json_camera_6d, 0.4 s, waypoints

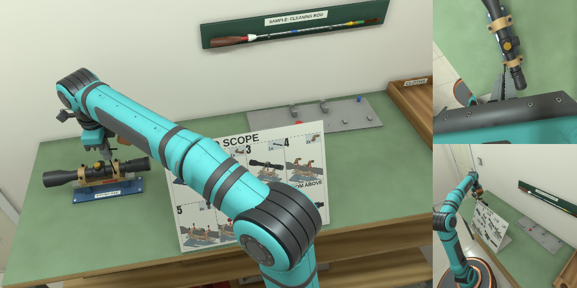R -303 29 1005, 7 69 72, -2 -72 69, 4. Base. Camera 1757, -7 -69 -72
{"arm": {"position": [-0.303, 0.029, 1.005], "rotation": [-0.997, 0.063, 0.035, -0.021, -0.719, 0.694], "gripper": 0.004}, "base": [0.000, 0.000, 0.000]}

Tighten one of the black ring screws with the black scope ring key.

{"arm": {"position": [-0.303, 0.028, 1.005], "rotation": [-0.601, 0.603, -0.525, -0.796, -0.395, 0.459], "gripper": 0.004}, "base": [0.000, 0.000, 0.000]}
